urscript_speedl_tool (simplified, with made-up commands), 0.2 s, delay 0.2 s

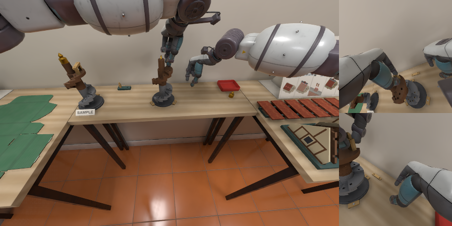R 116 357 579, -25 97 -8, -32 0 95, 22, tips 21 28 153, 23 88 155, 9 54 93. L -7 224 527, -19 98 1, 33 8 -94, 0, tips 22 -44 153, 24 -74 155, 9 -56 78. Base. Camera 430, 0 73 68, 100 0 0

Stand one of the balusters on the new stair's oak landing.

right: speedl(in_tool([0.000, 0.000, 0.000, 0.00, 0.00, 0.00]), a=5)
right: rq_move(207)
right: set_thumb([0.000, 0.000, 0.000])
right: set_index([0.000, 0.000, 0.000])
right: set_middle([0.000, 0.000, 0.000])
left: speedl(in_tool([0.000, 0.000, 0.000, 0.00, 0.00, 0.00]), a=5)
left: rq_move(244)
left: set_thumb([0.005, 0.013, 0.000])
left: set_index([0.000, -0.011, 0.000])
left: set_middle([0.000, 0.000, 0.000])
set_base([0.000, 0.000, 0.00])
